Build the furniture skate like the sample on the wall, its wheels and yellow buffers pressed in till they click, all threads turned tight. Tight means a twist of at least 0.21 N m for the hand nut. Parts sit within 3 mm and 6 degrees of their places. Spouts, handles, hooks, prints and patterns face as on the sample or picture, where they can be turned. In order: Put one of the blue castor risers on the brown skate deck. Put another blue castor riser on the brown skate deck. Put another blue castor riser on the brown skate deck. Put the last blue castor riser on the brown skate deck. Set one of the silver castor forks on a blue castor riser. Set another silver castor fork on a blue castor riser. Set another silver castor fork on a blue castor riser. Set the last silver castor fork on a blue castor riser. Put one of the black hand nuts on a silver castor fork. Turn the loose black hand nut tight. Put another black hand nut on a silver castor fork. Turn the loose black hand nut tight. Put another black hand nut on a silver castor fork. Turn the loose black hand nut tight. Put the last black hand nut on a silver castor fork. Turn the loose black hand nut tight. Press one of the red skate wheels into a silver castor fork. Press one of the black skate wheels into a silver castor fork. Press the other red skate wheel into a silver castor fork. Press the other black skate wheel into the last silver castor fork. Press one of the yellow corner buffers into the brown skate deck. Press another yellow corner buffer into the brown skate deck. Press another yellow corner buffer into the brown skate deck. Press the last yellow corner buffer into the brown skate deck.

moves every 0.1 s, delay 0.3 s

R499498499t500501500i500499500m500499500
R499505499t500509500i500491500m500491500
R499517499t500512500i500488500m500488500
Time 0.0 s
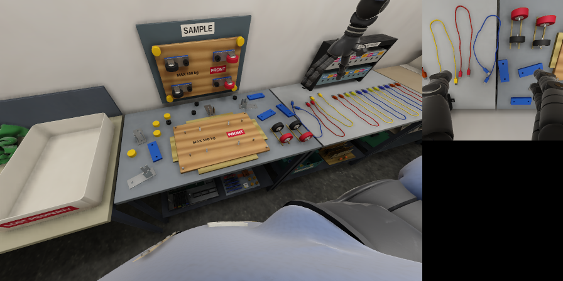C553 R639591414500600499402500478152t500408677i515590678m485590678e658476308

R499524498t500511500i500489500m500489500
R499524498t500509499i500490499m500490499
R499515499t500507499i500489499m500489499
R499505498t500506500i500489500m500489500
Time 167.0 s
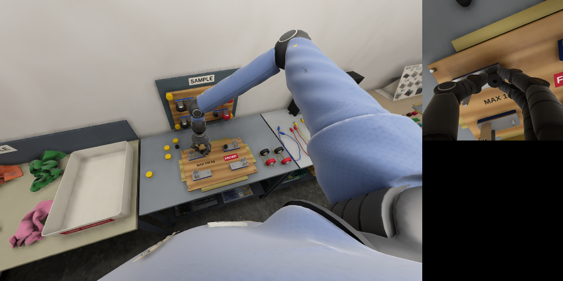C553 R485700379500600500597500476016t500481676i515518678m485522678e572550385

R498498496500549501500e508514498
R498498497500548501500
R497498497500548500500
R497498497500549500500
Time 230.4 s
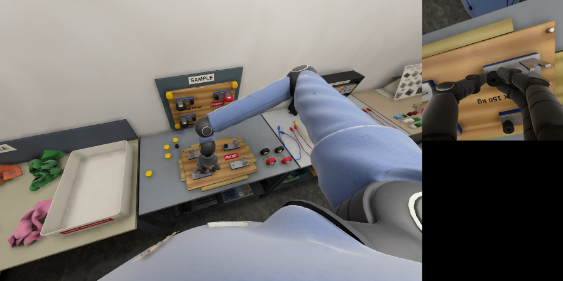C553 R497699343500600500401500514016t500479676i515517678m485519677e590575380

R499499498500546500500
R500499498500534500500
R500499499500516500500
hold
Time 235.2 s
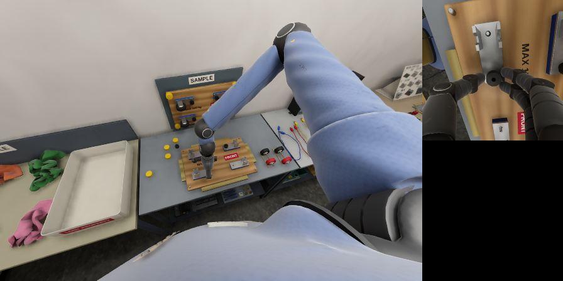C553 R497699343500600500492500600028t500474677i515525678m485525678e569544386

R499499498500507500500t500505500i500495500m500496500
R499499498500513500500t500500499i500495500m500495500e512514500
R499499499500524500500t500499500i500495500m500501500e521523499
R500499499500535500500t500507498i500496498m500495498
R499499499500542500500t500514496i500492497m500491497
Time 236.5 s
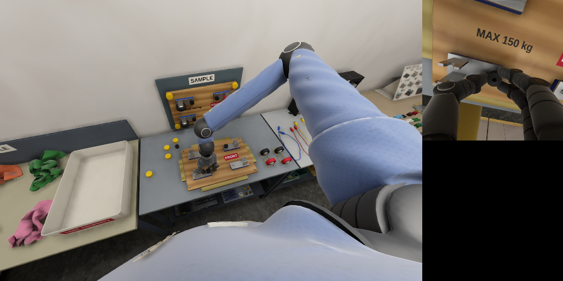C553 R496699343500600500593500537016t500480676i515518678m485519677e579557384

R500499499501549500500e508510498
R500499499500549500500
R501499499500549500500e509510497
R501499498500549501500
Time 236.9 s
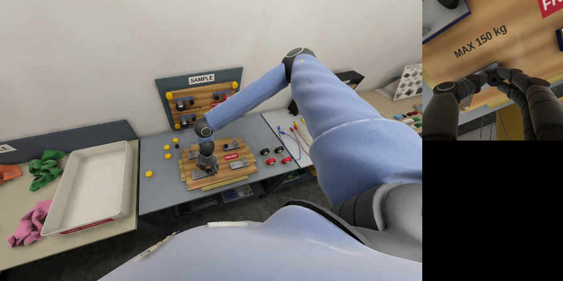C553 R496699344500600500593500464016t500480676i515518678m485519677e582562383

R500499498500549501500e511508497
R500499498500549500500
R500499498500547500500e503504498
R500499498501545500500e502499500
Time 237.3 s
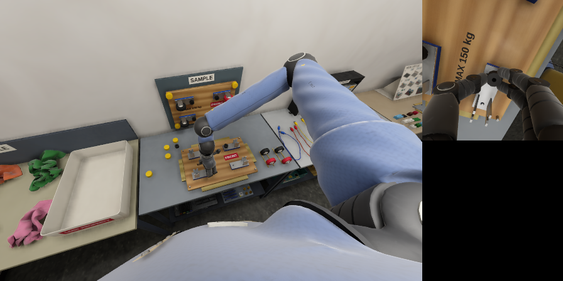C553 R497699344500600500545500411016t500480676i515518678m485519677e586566382

R500499498501546500500
R500499498500548500500e507509497
R500499498500548500500
R500499498500548500500e507509497
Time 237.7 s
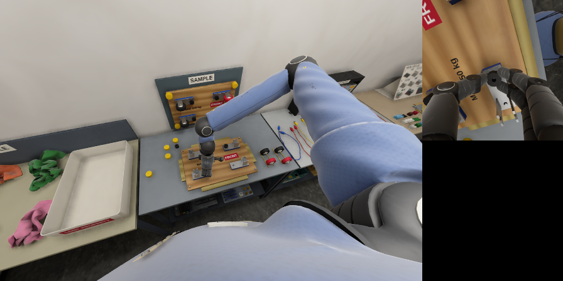C553 R497699344500600500476500403016t500480676i515518678m485519677e586567382

R500499498500547501500
R499499498500547500500e507509497
R499499498500547500500
R499499498501547500500e505507498
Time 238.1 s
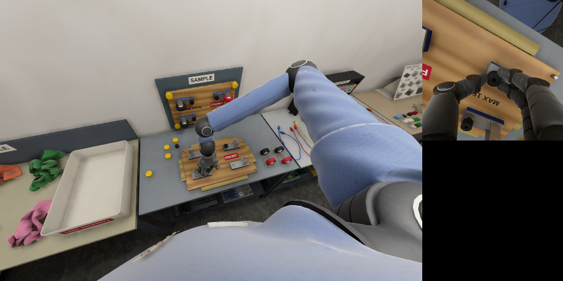C553 R497699344500600500417500444016t500480676i515518678m485519677e588571381

R499499498501547500500
R499499498500546500500e506508497
R499499498500546501500
R499499498500547500500e506508497
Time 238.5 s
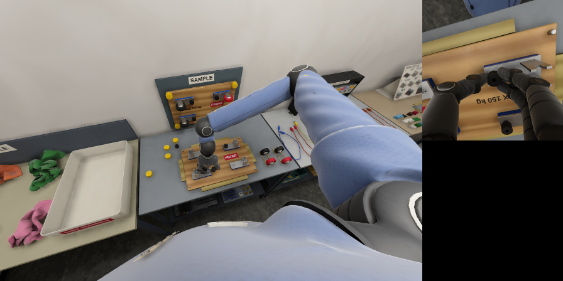C553 R497699343500600500401500511016t500480676i515518678m485519678e590575380

R499499499500545500500
R499499499500529500500
R499499499501511500500
hold
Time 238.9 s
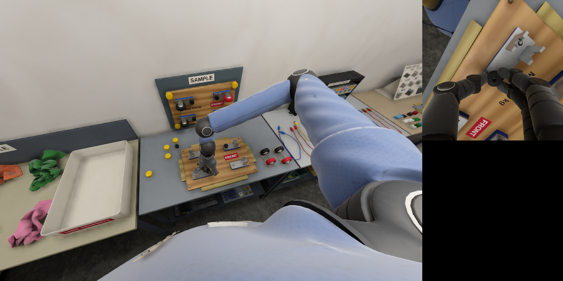C553 R497699343500600500431500573016t500480676i515518678m485519678e591578379

hold
R500500499500500500500t500512495i500491497m500492497e501493501
Rt500505498i500497499m500497499e499488503
R500500499500499500500t500499500i500501500m500501500e498487503
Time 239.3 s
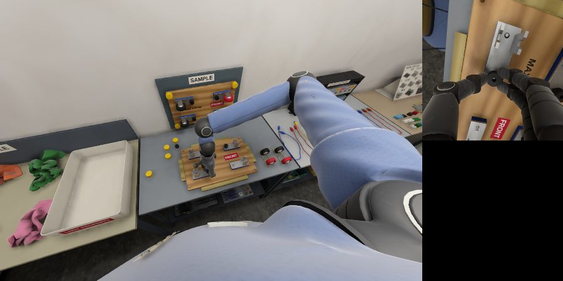C553 R497699343500600500453500588016t500480676i515518678m485519678e592580379

R500499499500495500500t500498500i500502500m500502500e498487503
R500498499500483500500t500497500i500503500m500503500e499489502
R500497500500471499500t500496500i500504500m500504500
R500497499500462499500
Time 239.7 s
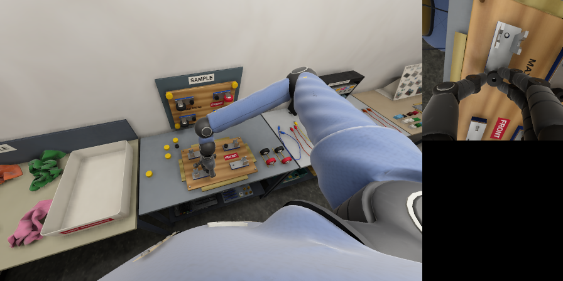C553 R497699343500600500453500588018t500479676i515519678m485520678e590576380

R499497499500457499500e499491502
R499497500500454500500i500502500
R499497500500453500500e500489501
R500497499500453499500
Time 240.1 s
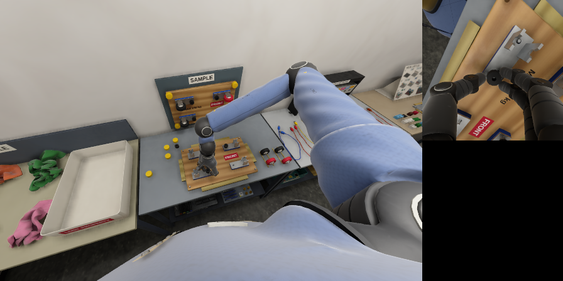C553 R497699343500600500423500563026t500475676i515523678m485524678e589572381

R499496500500452499500t500499500
R499497500500452499500e502500499
R499498500500454499500
R500499499500455499500
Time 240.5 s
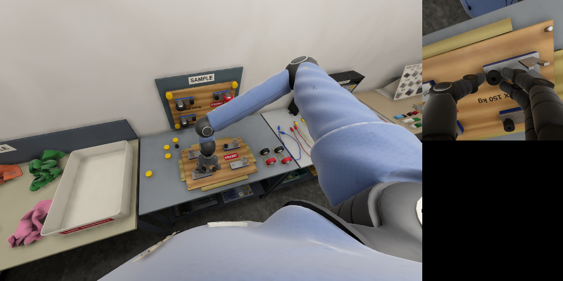C553 R497698343500600500400500498028t500474676i515525678m485525678e587567382

R499498499500454500500e500491501
R498499499500453500500
R498498500500452499500
R499499500500452499500e496492501
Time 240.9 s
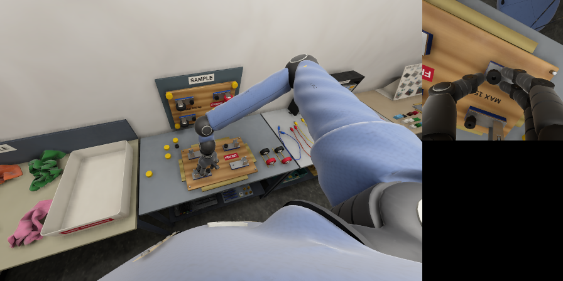C553 R497697344500600500425500434029t500474676i515525678m485525678e586566382

R498499499500451500500
R498499498500451500500e495490501
R499499498500451499500
R498498499500451499500
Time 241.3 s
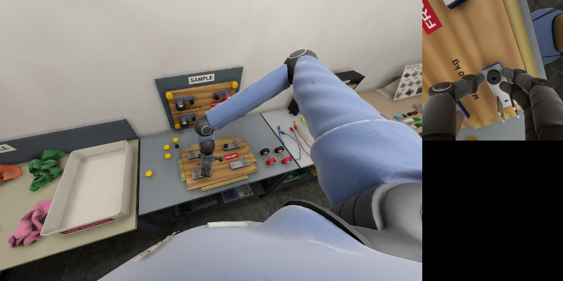C553 R497697344500600500488500401029t500474676i515525678m485525678e584562383

R498498498500451500500e496489501
R499499498500451500500
R499499498500451500500
R499499498500452499500
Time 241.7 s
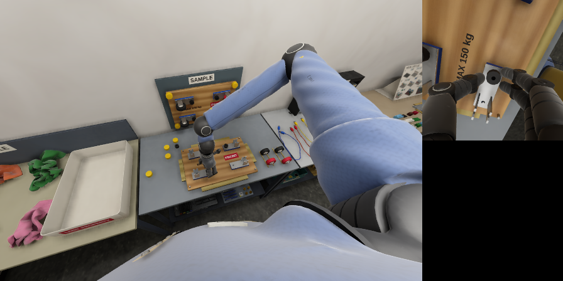C553 R496697344500600500558500419029t500474676i515525678m485525678e580558384

R499499498500451499500e494490502
R499500498500451500500
R499501498500451500500e494489501
R500501498500451500500
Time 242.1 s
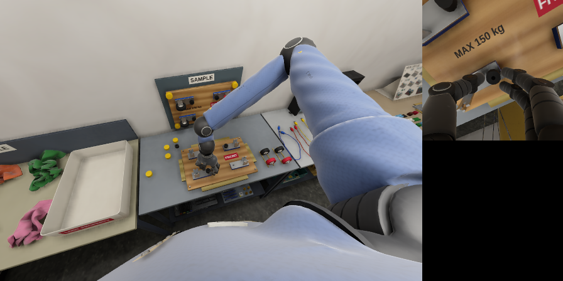C553 R496697343500600500598500479029t500474676i515525678m485525678e577553385

R500500498500451499500
R500500499500451499500
R500501498500451500500e493490501
R500501498500451500500
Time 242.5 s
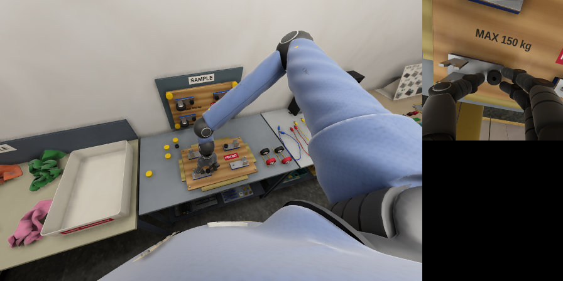C553 R496698343500600500586500551029t500474676i515525678m485525678e573549385

R500500499500456500500
R500500499500474500500
hold
hold
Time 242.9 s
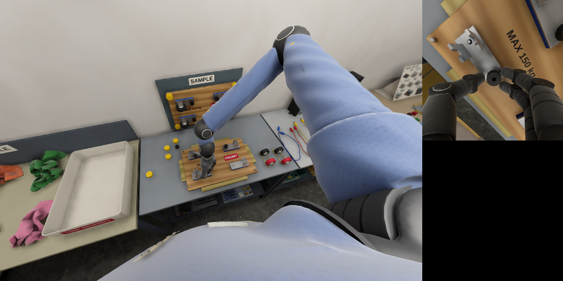C553 R497701343500600500529500596029t500474676i515525678m485525678e569546386

hold
Rt500504500i500494500m500496500e506506500
R499499499500502499500e510512500
R499499499500507500500t500504500m500496500e516516499
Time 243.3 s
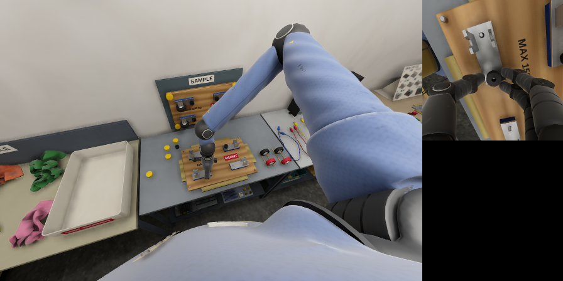C553 R497701343500600500507500600029t500474676i515525678m485525678e569545386

R499499499500513500500t500504500i500494500m500495500
R499499499500524500500t500499500i500498500m500501500
R498498499501535500500t500506498i500493498m500496499
R499499499500543500500t500514494i500489495m500490496
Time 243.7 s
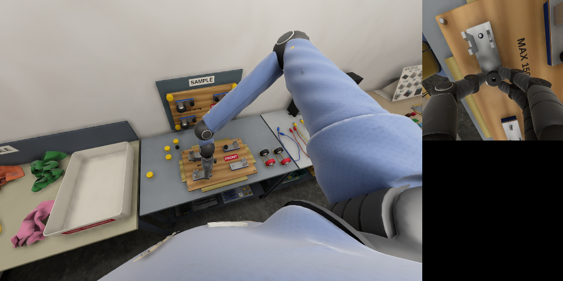C553 R497702343500600500511500599021t500477676i515520678m485522678e572550386

R499499499500546500500t500520491i500485493m500485494
R499499499500548500500t500519492
R499498499501548501500t500519492i500485494e511510498
R499498499501548501500
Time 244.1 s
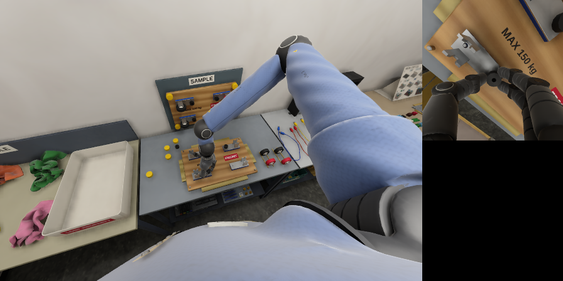C553 R496701343500600500556500583018t500479676i515518678m485520678e575553385

R499498499500549500500
R500498499500549500500e509509498
R500498499500548500500
R500498499500548500500
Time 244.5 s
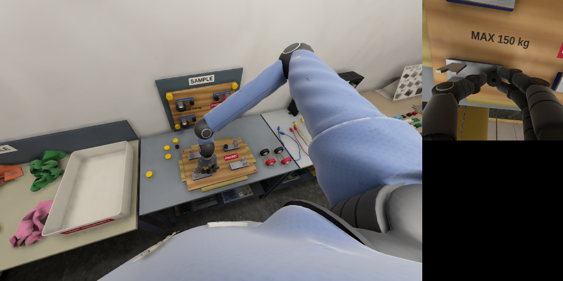C553 R496701343500600500597500525016t500480675i515517678m485519677e579559384

R500498499500548500500
R500498499501548501500e510509497
R500498499501549501500
R500498499500549500500
